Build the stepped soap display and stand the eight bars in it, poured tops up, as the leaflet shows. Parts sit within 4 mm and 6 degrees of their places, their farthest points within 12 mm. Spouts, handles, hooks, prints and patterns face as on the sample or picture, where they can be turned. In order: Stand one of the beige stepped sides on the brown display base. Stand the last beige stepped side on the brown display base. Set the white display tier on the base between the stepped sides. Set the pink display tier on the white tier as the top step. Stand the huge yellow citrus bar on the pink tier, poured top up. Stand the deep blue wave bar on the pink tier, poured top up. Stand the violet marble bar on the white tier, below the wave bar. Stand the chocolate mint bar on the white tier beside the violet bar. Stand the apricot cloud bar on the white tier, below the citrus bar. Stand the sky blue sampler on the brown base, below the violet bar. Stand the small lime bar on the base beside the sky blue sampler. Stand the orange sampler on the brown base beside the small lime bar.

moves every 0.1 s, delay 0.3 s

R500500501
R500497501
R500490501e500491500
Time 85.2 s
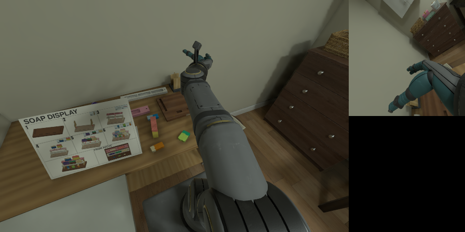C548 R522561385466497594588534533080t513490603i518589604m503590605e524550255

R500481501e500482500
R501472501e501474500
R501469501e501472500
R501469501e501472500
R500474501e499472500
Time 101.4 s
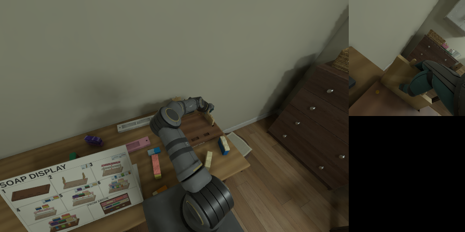C548 R555672415502597522590489541007t513530603i520549605m506549604e495596331

R501500498
R501494498
R501489499
R500485500
R500486500t502517493
R500489500500500501500
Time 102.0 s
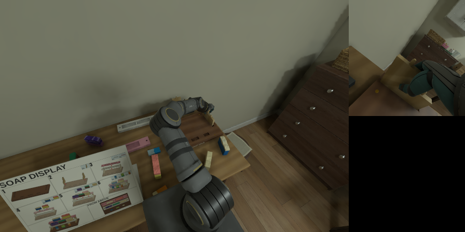C548 R555671414502598522591489541007t513530604i520549605m506549604e495595330

hold
hold
R500499500
R500499500
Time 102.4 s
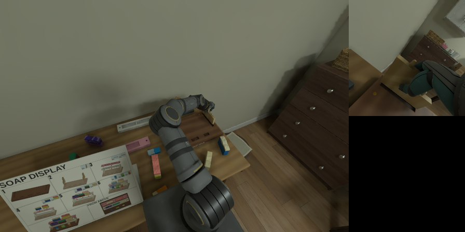C548 R555667414502598522591489541007t513530604i520549605m506549604e495592329

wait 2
R501502500498500499500
R502505500495500499500
R503507499493501499500
R503507499493501499500
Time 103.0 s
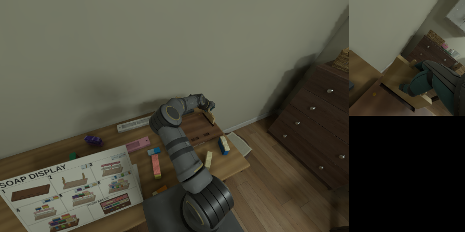C548 R555666414501598521591490541007t513530604i520549605m506549604e495592329

R502507499
R501506500498500500500
R500506501t503517493i498491496
R500505501
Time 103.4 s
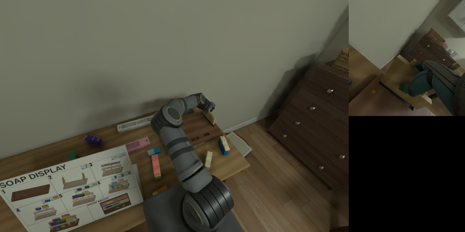C548 R556669414503599514591492541007t513530604i520549605m506549604e496595331

R499503502
R499502503
R499502502502500501500
R500504500503500501500
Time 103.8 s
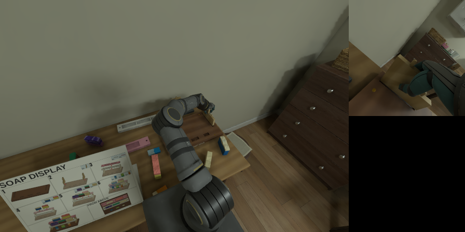C548 R555671414503599513591492541007t514530604i519549605m506549604e496596331

R500505499505500502500
R500506498505500502500
R500506498505500503500
R500507498504500502500
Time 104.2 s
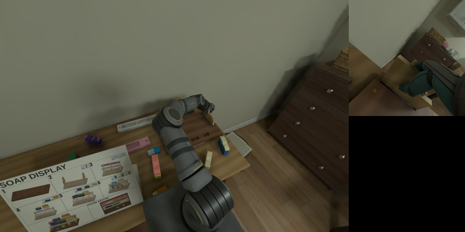C548 R556671414502599516591492541007t513530604i519549604m506549604e496596332

R501507499503500502500
R501507499
hold
hold
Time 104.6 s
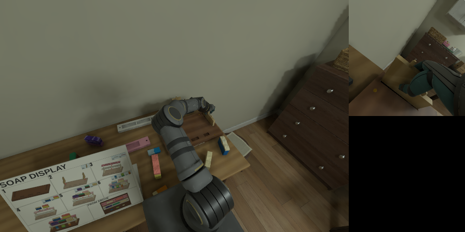C548 R556672414499598522591492540006t514530604i519549604m506549604e496594331

hold
R501500500
R501494500
R501489500
R501485500
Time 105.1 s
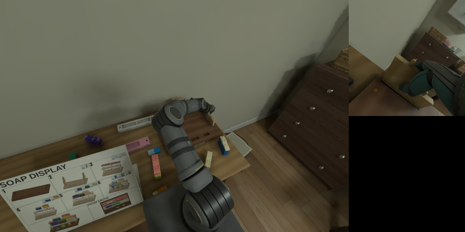C548 R556672414499597523591492540006t514529604i519549604m506549604e497594331

R500485499
R500488500
R500493500
hold
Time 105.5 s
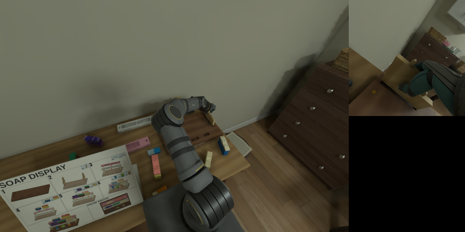C548 R556668413499598522591492540007t514529604i519549604m506549604e497591330

hold
hold
hold
R500502501497498500500
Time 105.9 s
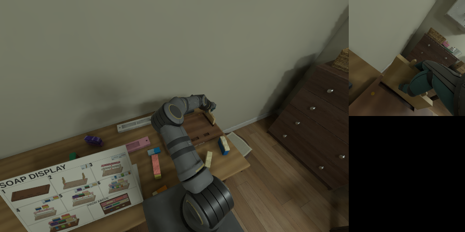C548 R556667413499598522591492540007t514529604i519549604m506549604e497590329

R500505502494497501500
R500507502492496501500
R501507502492496502500
R501506501494497501500
R501506501
R500506501t501518493i499492497m499493497
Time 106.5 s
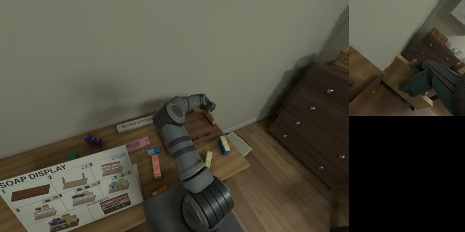C548 R556669413497599516590495544007t514529604i519549604m506549604e499591331

R499505501
R499503502
R499502503
R500502502502500501500
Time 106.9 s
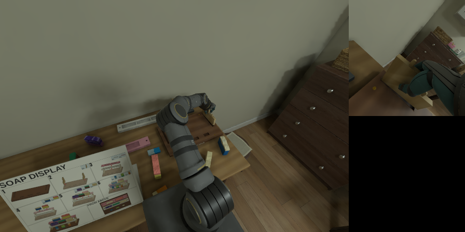C548 R556671414496599512589498546007t514529604i519549604m506549604e500592332

R501503499504500502500
R501504498505500502500
R501506497505500502500
R501506497505500502500
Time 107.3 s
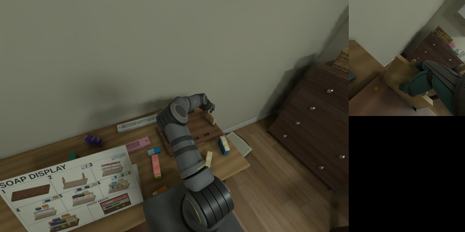C548 R556672415496599513589498545007t514530604i519549604m505549604e501592332

R501506498504500502500
R500505498503500502500
R501505498
hold
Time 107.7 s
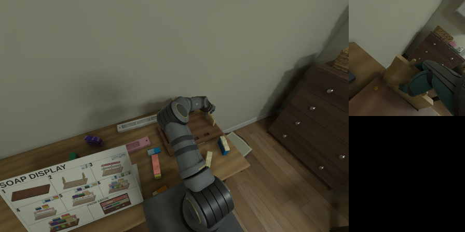C548 R556673414494598518589497545007t514530604i519549604m505549604e501591332

Rt500517493
hold
hold
hold
